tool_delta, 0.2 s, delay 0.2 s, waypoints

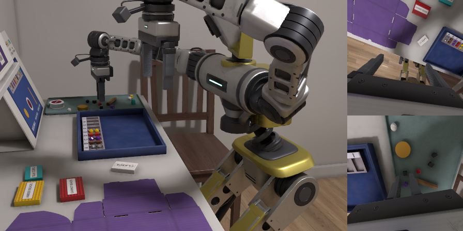R -257 407 1365, 0 100 0, -37 0 93, 22. L -31 193 810, 0 100 0, -40 0 92, 110. Base. Camera 456, 1 33 95, 100 -2 0

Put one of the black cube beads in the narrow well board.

R500499505500500503500 L500500501 B500500500
